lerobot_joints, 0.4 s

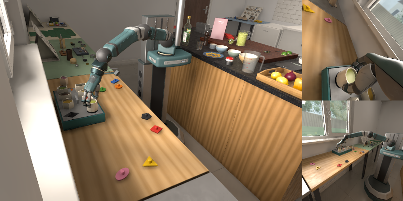R joints 57 67 39 37 -11, 497 -659 100, -9 -8 -99, 67 -74 0, 45, tips 15 16 124, 24 76 125, 6 76 125. Torso joints 635. Base. Camera 1457 -833 643, -78 41 -48, 44 90 5
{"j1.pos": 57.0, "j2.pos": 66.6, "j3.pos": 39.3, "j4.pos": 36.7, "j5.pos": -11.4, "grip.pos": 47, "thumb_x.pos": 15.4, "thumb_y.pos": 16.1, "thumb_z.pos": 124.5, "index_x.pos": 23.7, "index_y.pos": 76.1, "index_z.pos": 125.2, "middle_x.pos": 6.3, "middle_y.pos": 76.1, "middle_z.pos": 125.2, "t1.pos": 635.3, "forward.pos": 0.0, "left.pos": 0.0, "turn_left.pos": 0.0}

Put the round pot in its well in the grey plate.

{"j1.pos": 57.1, "j2.pos": 67.3, "j3.pos": 39.6, "j4.pos": 35.6, "j5.pos": -10.7, "grip.pos": 31, "thumb_x.pos": 16.4, "thumb_y.pos": 32.2, "thumb_z.pos": 122.1, "index_x.pos": 22.7, "index_y.pos": 67.8, "index_z.pos": 124.1, "middle_x.pos": 6.3, "middle_y.pos": 68.8, "middle_z.pos": 123.8, "t1.pos": 635.3, "forward.pos": 0.0, "left.pos": 0.0, "turn_left.pos": 0.0}
